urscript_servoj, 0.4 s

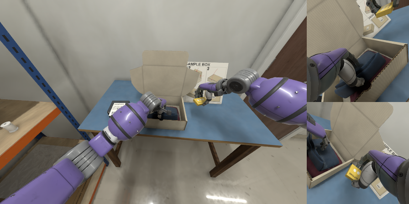R joints 76 66 -49 102 61 -56 20, 570 -313 170, 12 -1 -99, 97 24 11, 39, tips 14 18 124, 21 73 125, 4 72 125, -13 72 122. L joints 71 4 -54 81 20 -67 28, 583 -102 78, 11 -6 -99, -88 47 -12, 42, tips 15 -18 124, 21 -76 126, 4 -76 125, -12 -76 122. Torso joints 440. Base. Head -6 41. Camera 167 -9 532, 75 -8 -66, -10 -99 0
servoj([1.3213, 1.1530, -0.8631, 1.7859, 1.0572, -0.9770, 0.3417]) # right
rq_move(150) # right
set_thumb([0.014, 0.018, 0.124]) # right
set_index([0.021, 0.073, 0.125]) # right
set_middle([0.004, 0.072, 0.125]) # right
set_ring([-0.013, 0.072, 0.122]) # right
servoj([1.2437, 0.0734, -0.9412, 1.4201, 0.3463, -1.1657, 0.4922]) # left
rq_move(143) # left
set_thumb([0.015, -0.018, 0.124]) # left
set_index([0.021, -0.076, 0.126]) # left
set_middle([0.004, -0.076, 0.125]) # left
set_ring([-0.012, -0.076, 0.122]) # left
set_torso([0.440])
set_base([0.000, 0.000, 0.0000])
set_head([-0.1046, 0.7144])

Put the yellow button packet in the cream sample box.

rq_move(190) # right
set_thumb([0.015, 0.036, 0.120]) # right
set_index([0.021, 0.063, 0.124]) # right
set_middle([0.003, 0.066, 0.123]) # right
set_ring([-0.012, 0.070, 0.122]) # right
servoj([1.2449, 0.1304, -0.8816, 1.6422, 0.3037, -1.2134, 0.5378]) # left
set_thumb([0.015, -0.019, 0.124]) # left
set_head([-0.1020, 0.7143])
